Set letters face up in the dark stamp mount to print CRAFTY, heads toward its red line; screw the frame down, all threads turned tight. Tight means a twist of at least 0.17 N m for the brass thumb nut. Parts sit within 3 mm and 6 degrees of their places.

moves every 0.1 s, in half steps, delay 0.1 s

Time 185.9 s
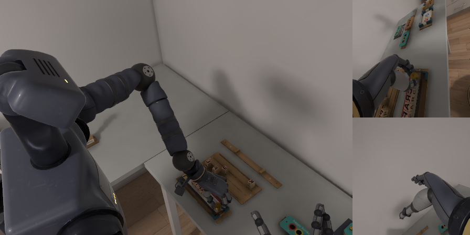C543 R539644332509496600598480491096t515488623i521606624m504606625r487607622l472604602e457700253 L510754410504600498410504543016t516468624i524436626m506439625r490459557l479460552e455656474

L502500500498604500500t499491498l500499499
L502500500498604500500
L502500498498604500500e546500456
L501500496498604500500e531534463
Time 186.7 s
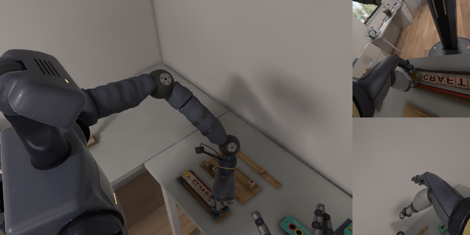C543 R540644332509497600598480491096t515488623i521606624m504606625r487607622l472604602e457700253 L511754409498600495541505591016t516468624i524436626m506439625r490458556l478459551e472654458

L498502498500602500500e530548428
L498500500500590502500
L498500500500572502500
L498500500500544502500
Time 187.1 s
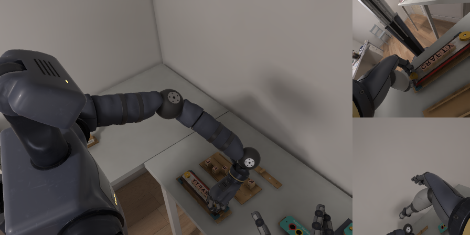C543 R540644331509496600598480491096t515488623i521606624m504606625r487607622l472604602e457700253 L511754409495600497590505543016t515469624i524436626m506439625r490458556l478459551e478663444

hold
hold
hold
L498500502500492500500t500492498i499506498m500503499r499499500
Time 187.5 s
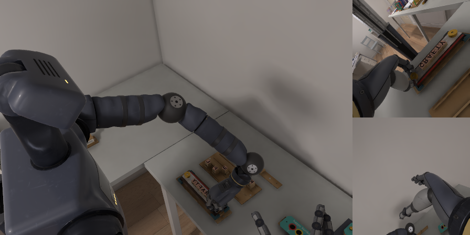C543 R540644331509496600598480491096t515488623i521606624m504606625r487607622l472604602e457700253 L511754409495600498595506531016t515469624i524436626m506439625r490458556l478459551e480663439

L498500502500482500500t500497499i500502499m500501499r500499500
L498500502500458500500t500501500i500499500m500499500r500501500
L499500504500430500500t501502500i500498500m500498500r500501500
L499500504500408500500t501503500i500496500m500497500
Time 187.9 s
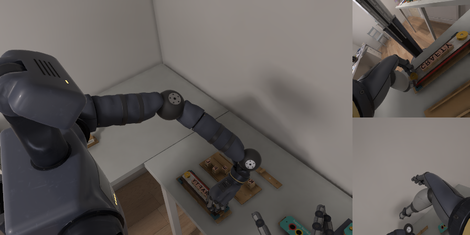C543 R540644331509496600598480491096t515488623i521606624m504606625r487607622l472604602e457700253 L511754409495600498586505551019t513470624i524436626m506438625r490458556l478459551e479663443

L498500502500394500500t502504500i500495500m500497500
L498498500500388500500t501505500i500495500m500494499r500501502l501502502
L498498500500388498500m500494500r500501506l501502505
L500498500498388498500t500502500m500495500l500501504e438472572
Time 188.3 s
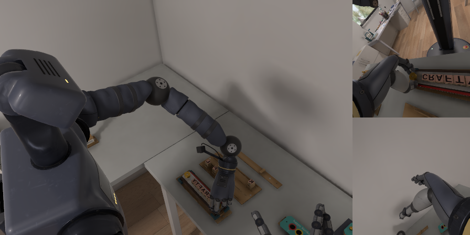C543 R540644332509496600598480491096t515488623i521606624m504606625r487607622l472604602e457700253 L510754410498600496527504596029t515475624i524430626m506432625r490459558l479460552e467662461

L498498498498388498500i499500500m500499500l500500503
L495498497498396500500r500500502l500500502
L494498491496406501500t505499500m500501500r500500502
L492498491496416501500t509499501r500500502l500500502e553420468
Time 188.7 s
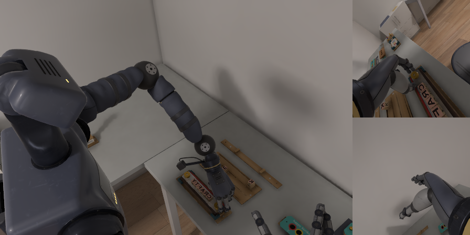C543 R540644332509497600598480491096t515488623i521606624m504606625r487607622l472604602e457700253 L512754410502600496453504588032t506477624i523430625m506429625r490459563l478461556e459653472

L489498494498428500500t514499501r500500502e542450469
L485502495500436502500t517498501r500500502l500500502e524482479
L482506494499440504500t519499501e510506490
L481506490496428503500t521500502l501500501e491540504
